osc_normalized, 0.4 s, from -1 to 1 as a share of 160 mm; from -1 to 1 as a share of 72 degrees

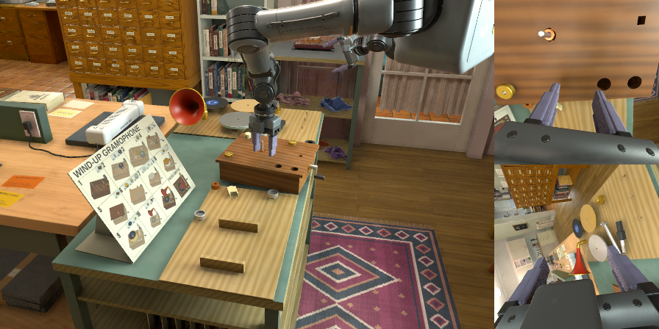R 505 -258 345, 88 -2 -47, -47 -7 -88, 94. L 442 216 142, 0 0 -100, -99 -13 0, 52. Base. Camera -389 1195 798, 60 -64 -49, -73 -68 -1

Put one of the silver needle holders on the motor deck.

[0.000, 0.000, 0.000, 0.000, 0.000, 0.000, -1.00, -0.393, 0.234, -0.246, -0.004, -0.001, 0.136, -0.10, 0.000, 0.000, 0.000]
